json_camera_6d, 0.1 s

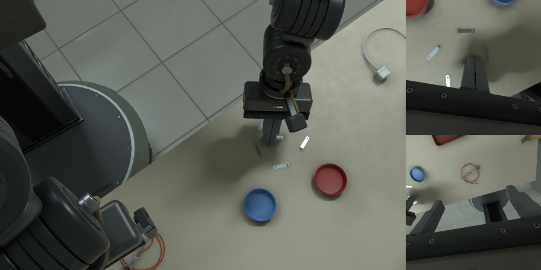R -116 144 525, 0 31 95, -85 51 -16, 110. L 125 2 840, -1 63 78, -100 -3 1, 0. Camera 816, -1 -31 -95
{"right": {"position": [-0.116, 0.144, 0.525], "rotation": [0.532, 0.804, -0.266, -0.847, 0.507, -0.163], "gripper": 0.110}, "left": {"position": [0.125, 0.002, 0.840], "rotation": [-0.027, 0.775, -0.631, -1.000, -0.027, 0.009], "gripper": 0.000}}

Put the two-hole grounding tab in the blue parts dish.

{"right": {"position": [-0.116, 0.144, 0.525], "rotation": [0.532, 0.804, -0.266, -0.847, 0.507, -0.162], "gripper": 0.110}, "left": {"position": [0.124, 0.001, 0.837], "rotation": [-0.027, 0.776, -0.631, -1.000, -0.027, 0.010], "gripper": 0.000}}
